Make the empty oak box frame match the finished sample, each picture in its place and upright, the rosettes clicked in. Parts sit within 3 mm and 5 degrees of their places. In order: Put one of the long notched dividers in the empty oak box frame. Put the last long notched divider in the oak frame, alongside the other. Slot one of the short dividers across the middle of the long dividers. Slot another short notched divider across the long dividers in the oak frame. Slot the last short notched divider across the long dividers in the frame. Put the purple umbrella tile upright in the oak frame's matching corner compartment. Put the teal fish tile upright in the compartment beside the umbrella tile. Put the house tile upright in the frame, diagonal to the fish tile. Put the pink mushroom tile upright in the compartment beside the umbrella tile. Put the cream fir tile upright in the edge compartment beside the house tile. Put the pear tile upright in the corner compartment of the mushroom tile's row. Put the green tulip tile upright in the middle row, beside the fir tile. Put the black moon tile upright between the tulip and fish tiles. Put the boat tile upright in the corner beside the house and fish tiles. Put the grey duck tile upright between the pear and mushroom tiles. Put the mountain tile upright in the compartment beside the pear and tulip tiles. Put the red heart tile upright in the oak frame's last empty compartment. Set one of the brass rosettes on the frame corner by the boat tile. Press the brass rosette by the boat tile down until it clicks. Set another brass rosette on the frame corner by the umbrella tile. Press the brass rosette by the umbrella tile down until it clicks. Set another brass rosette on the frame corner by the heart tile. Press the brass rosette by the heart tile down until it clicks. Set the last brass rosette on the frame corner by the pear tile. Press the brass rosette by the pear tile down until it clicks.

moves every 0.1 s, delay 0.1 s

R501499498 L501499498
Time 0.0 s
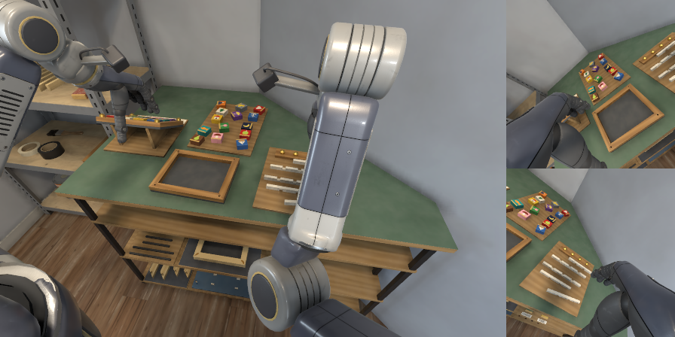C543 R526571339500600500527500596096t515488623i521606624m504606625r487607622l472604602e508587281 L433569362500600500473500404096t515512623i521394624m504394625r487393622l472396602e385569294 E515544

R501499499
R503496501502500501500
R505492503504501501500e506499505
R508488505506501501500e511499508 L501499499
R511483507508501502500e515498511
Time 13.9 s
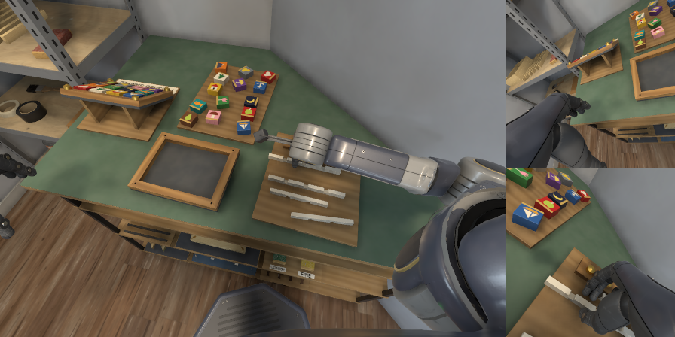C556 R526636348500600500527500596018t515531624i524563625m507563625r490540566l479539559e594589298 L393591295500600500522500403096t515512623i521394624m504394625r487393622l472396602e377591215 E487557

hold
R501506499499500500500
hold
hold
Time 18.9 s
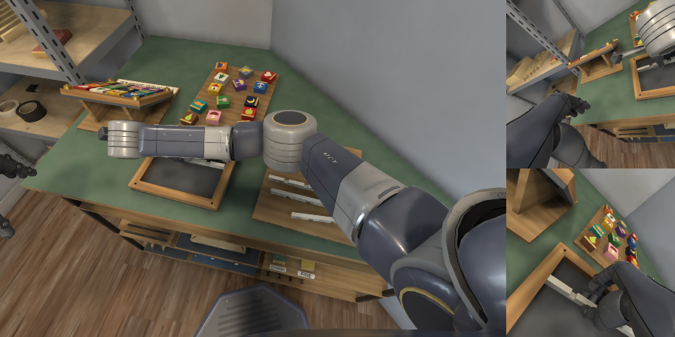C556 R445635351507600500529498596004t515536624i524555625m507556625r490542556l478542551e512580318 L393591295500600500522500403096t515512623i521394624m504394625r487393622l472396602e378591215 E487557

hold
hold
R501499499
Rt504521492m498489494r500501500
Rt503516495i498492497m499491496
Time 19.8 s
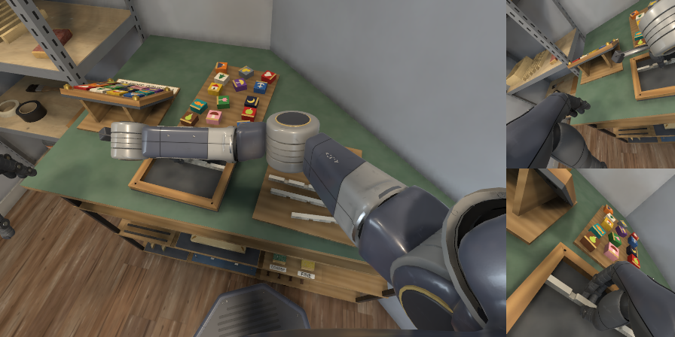C556 R445636350505600500529498596007t515534625i524556626m507556626r490543556l478542551e513581318 L393591295500600500522500403096t515512623i521394624m504394625r487393622l472396602e378591215 E487557

Rt500497500i500504500m500504500
Rt500496500i500506500m500506500r500500503l501498502
Rt500498500m499504500r500499504l500499503
Ri499503500r500499507l501498506
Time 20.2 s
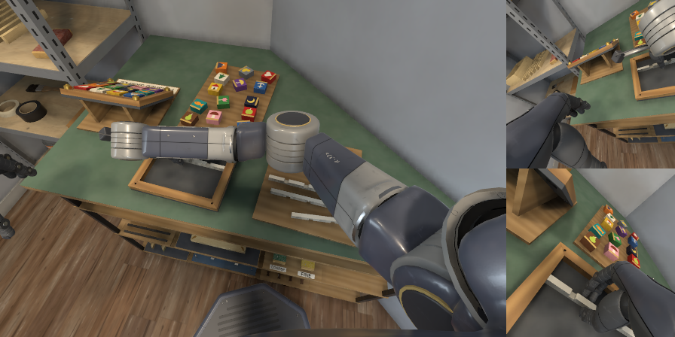C556 R445636350505600500529498596015t515531624i524561626m507561626r490542557l478541552e513581318 L393591295500600500522500403096t515512623i521394624m504394625r487393622l472396602e378591215 E487557

Rl500499504
Rr500499504l500500503
Rr500500502l500500502
Rr500500502
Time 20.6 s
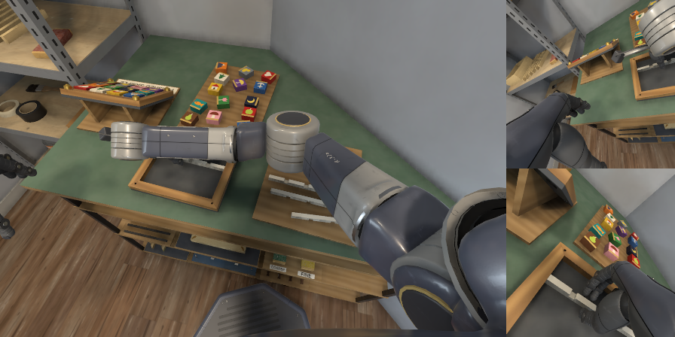C556 R445636350505600500529498596018t515530624i523564626m506563626r490540564l478540557e513581318 L393591295500600500522500403096t515512623i521394624m504394625r487393622l472396602e378591215 E487557

hold
R501497499l500500501e499496501
R501488499e499491503
R504478500
R514467502
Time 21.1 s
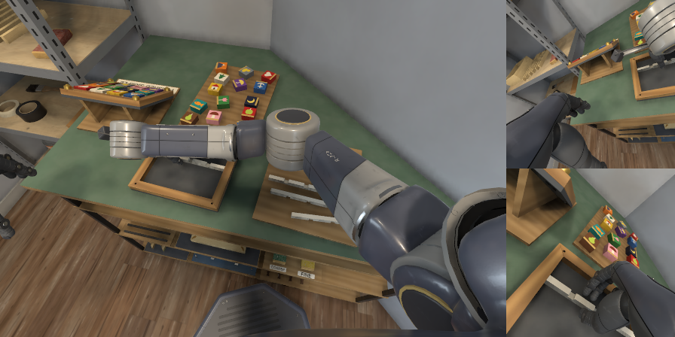C556 R445634350505600500529498596018t515530624i523564626m506563626r490540566l478540559e513579319 L393591295500600500522500403096t515512623i521394624m504394625r487393622l472396602e378591215 E487557

R528463504
R546475507500500501500e544496516
R560491509e558505513
R566499506499500501500e563509507
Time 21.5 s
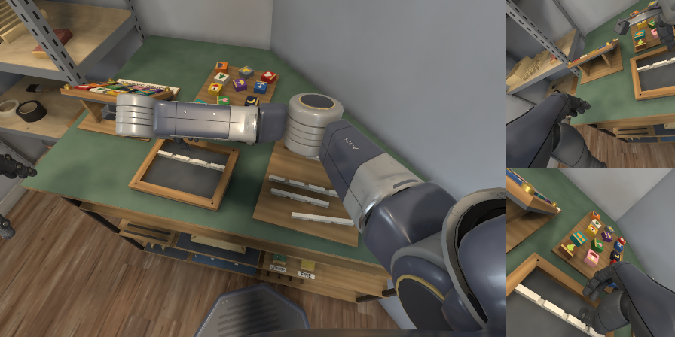C556 R457621353505600501529498596018t515530624i523564626m506563626r490540566l478540559e526576325 L393591295500600500522500403096t515512623i521394624m504394625r487393622l472396602e378591215 E487557

R566500501e564508501
R565500495500499501500e564508494
R563500488e563509487
R561500479500500501500e559508481
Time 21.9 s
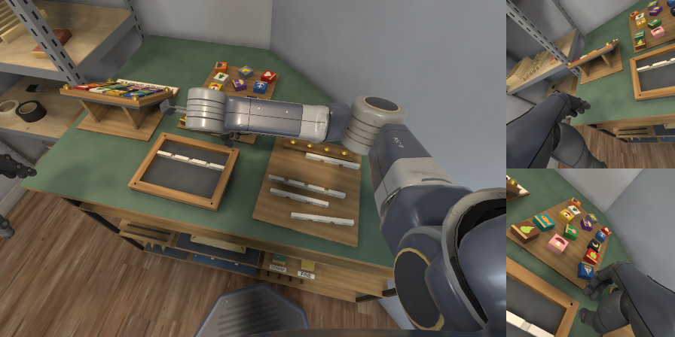C556 R485620353503600501528499596018t515530624i523564626m506563626r490540566l478540559e554579325 L393591295500600500522500403096t515512623i521394624m504394625r487393622l472396602e378591214 E487557

R558500471e557508476
R555500465499500501500e553507471
R550503461e549506467
R542513464e543508464
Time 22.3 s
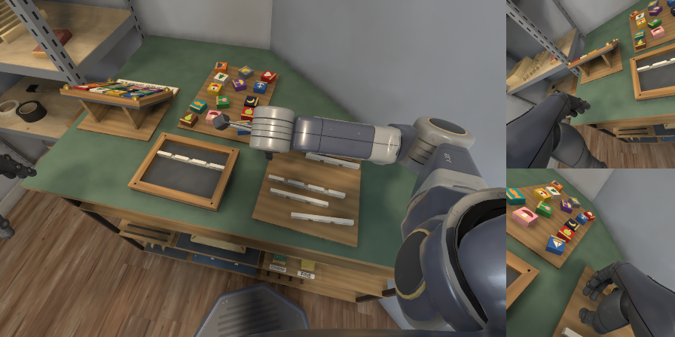C556 R510620341500600501528499596018t515530624i523564626m506563626r490540566l478540559e580583314 L393591295500600500522500403096t515512623i521394624m504394625r487393622l472396602e378591215 E487557

R533523471e535507465
R519525483e521505476
R506521494500500500500e507504489
R501513499
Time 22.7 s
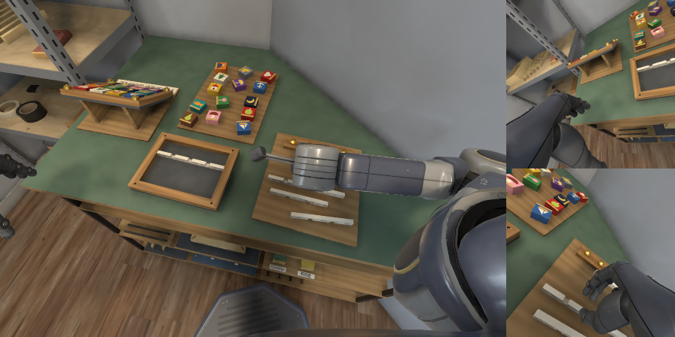C556 R524629329500600501528499596018t515530624i523564626m506563626r490540566l478540559e595586300 L393591295500600500522500403096t515512623i521394624m504394625r487393622l472396602e377591215 E487557

hold
hold
hold
R500506499499501500500
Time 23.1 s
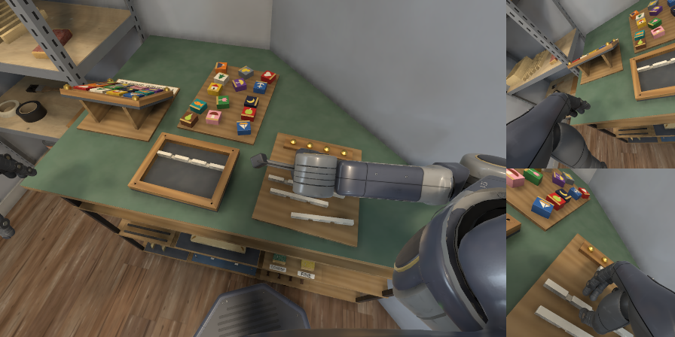C556 R525632329500600501528499596018t515530624i523564626m506563626r490540566l478540559e595586298 L393591295500600500522500403096t515512623i521394624m504394625r487393622l472396602e377591215 E487557

R499511500
R500511500
R501508499
R501504499
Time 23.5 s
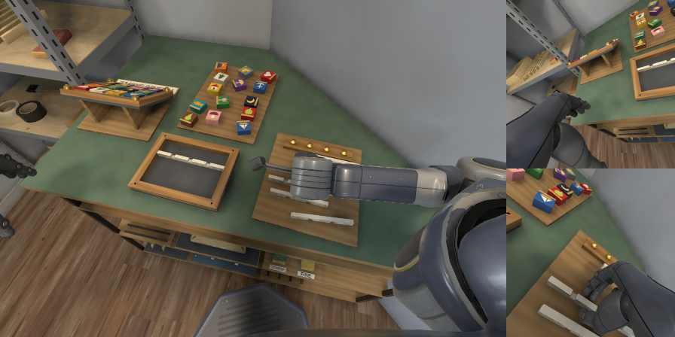C556 R524636329500600499529501596018t515530624i523564626m506563626r490540566l478540559e595588298 L393591295500600500522500403096t515512623i521394624m504394625r487393622l472396602e377591215 E487557

hold
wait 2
Rt500505500i500495500m500494500
hold
Rt500506500i500494500m500494500
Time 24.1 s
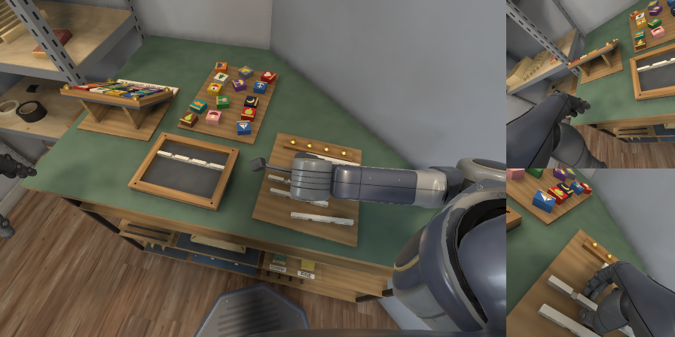C556 R524636329500600500529500596017t515530625i523563626m506562626r490540566l478540559e595588298 L393591295500600500522500403096t515512623i521394624m504394625r487393622l472396602e377591215 E487557

Rt500506500i500494500m500494500
Rt500507500i500494500m500494500
Rt500504499i500494499m500499499
Rt501509497i500497499m500497498
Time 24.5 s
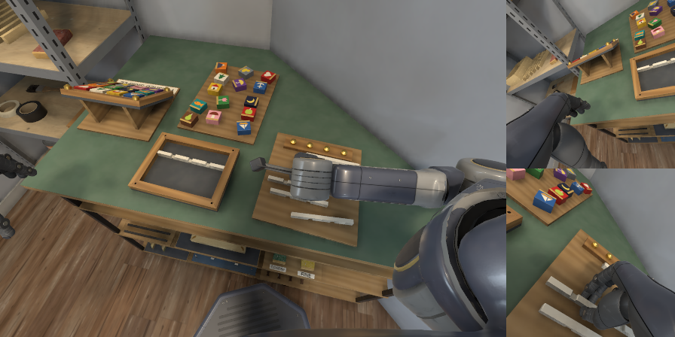C556 R524636329500600500529501596007t515533626i524556626m506555626r490540566l478540559e595588298 L393591296500600500522500403096t515512623i521394624m504394625r487393622l472396602e378591215 E487557

Rt502517494i499494497m499493496r500500498l501500498
Rt503525491i498491496m499490495r500500497
Rt503525491i497490496m499489495l501500497
Ri497490496r500500497
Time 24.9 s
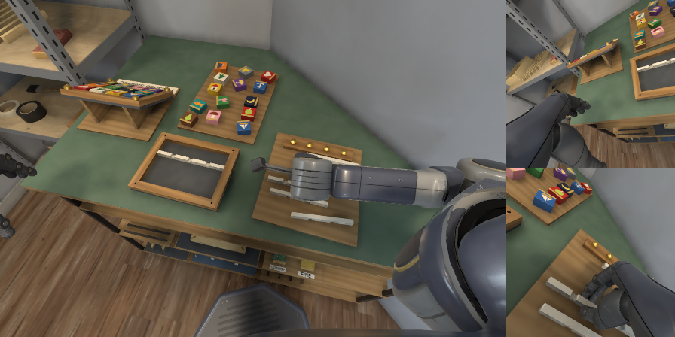C556 R524636329500600499529501596005t515535625i524555625m506555625r490540564l479540558e595588298 L393591296500600500522500403096t515512623i521394624m504394625r487393622l472396602e377591215 E487557

Rr500500497l500500498
R501496500l500500498
R501486500r500500497l500500498
R496472504e494493512
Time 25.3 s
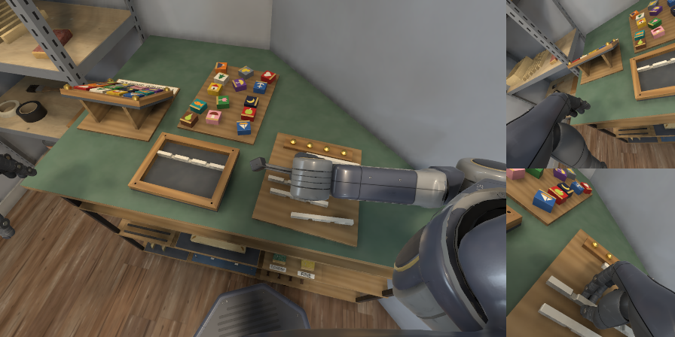C556 R524636329500600499529501596004t515536625i524555626m506555626r490540561l479540555e595588298 L393591296500600500522500403096t515512623i521394624m504394625r487393622l472396602e377591215 E487557

R490461511r500501497l500501498e485489523
R479466523500500499500e473490532
R466482536e462492536
R457494543500500498500i498489495r499501499l500501498e455491536
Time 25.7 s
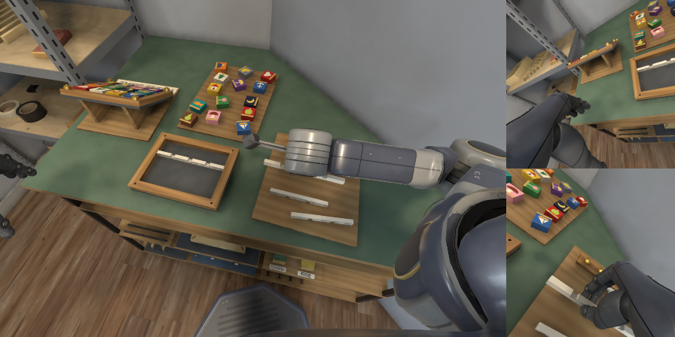C556 R519622335501600500529500596004t515536625i524555626m506555626r490541558l479541553e588584307 L393591295500600500522500403096t515512623i521394624m504394625r487393622l472396602e377591215 E487557

R453498543e452492531
R450499538501499499500e449492526
R446500533501499499500t502523491i497489496m499488494r500501499e445490523
R443500523501499498500e441489518
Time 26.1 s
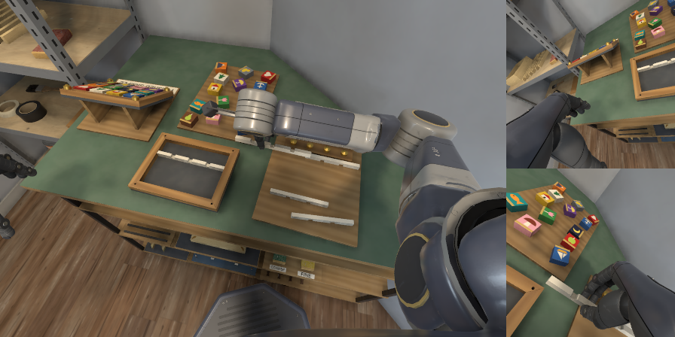C556 R499621353503600499528501596004t515536625i524555625m506555626r490542557l478541551e568581321 L393591295500600500522500403096t515512623i521394624m504394625r487393622l472396602e378591214 E487557

R439500511e437489512
R439500496501500499500
R442499480501500499500
R446499468501499498500e444495493
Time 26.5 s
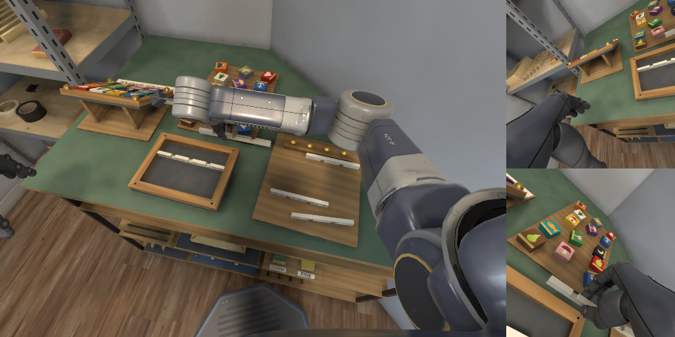C556 R473620359506600498528500596004t515536625i524555626m506555626r490542556l478542551e541576326 L393591295500600500522500403096t515512623i521394624m504394625r487393622l472396602e378591214 E487557

R449500463e445496488
R453503463501500499500e450497484
R458507465
R470512474
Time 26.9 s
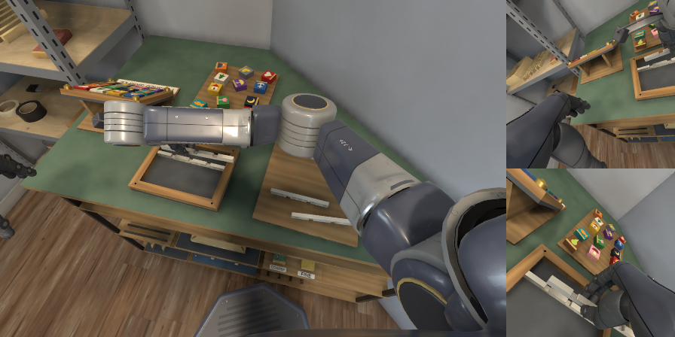C556 R450621344509600499527499596004t515536625i524555626m506555626r490542556l478542551e516575322 L393591295500600500522500403096t515512623i521394624m504394625r487393622l472396602e378591215 E487557

R486518487
R498515496
R502507499500499500500
hold
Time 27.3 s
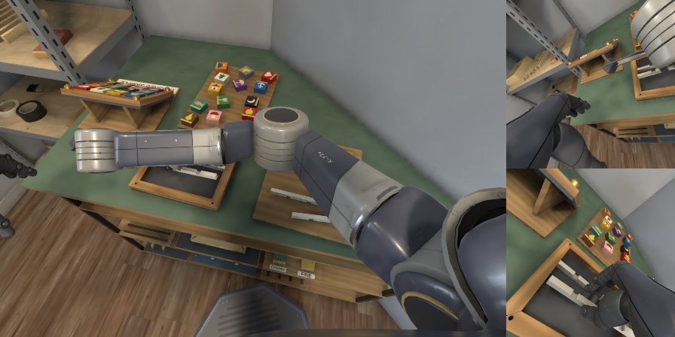C556 R441628337509600499527498596004t515536625i524555626m506555626r490542556l478542551e508577317 L393591295500600500522500403096t515512623i521394624m504394625r487393622l472396602e378591215 E487557

hold
hold
R501504500
R501509501
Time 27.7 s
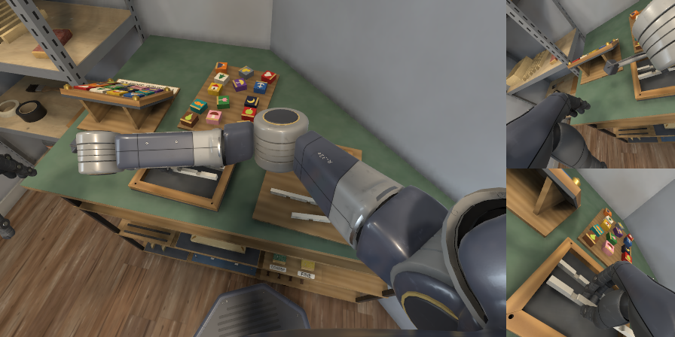C556 R441628337509600499526498596004t515536625i524555626m506555626r490542556l478542551e508577317 L393591295500600500522500403096t515512623i521394624m504394625r487393622l472396602e378591215 E487557

R502511500500499500500
R502511500
R501509500
R501506499
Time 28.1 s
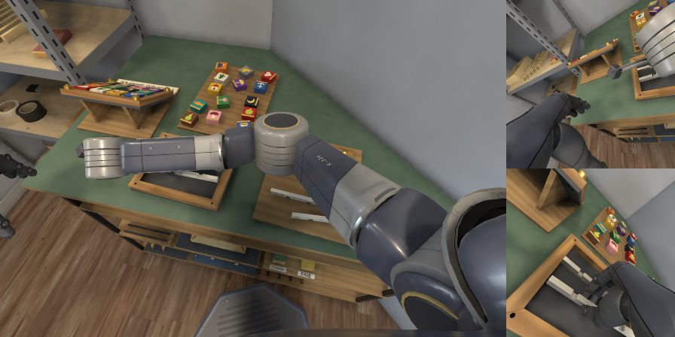C556 R441633338509600499525498597004t515536625i524555626m506555626r490542556l478542551e508580316 L393591295500600500522500403096t515512623i521394624m504394625r487393622l472396602e378591215 E487557

hold
hold
hold
R501500500
R501500500500501500500
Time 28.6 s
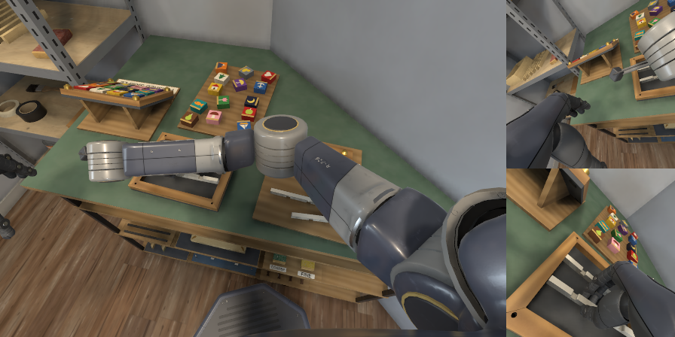C556 R441634338509600499526498597004t515536625i524555626m506555626r490542556l478542551e508581316 L393591295500600500522500403096t515512623i521394624m504394625r487393622l472396602e378591215 E487557

R500499499
R500499499500500501500
R501500500501500502500
R501502500501500504500
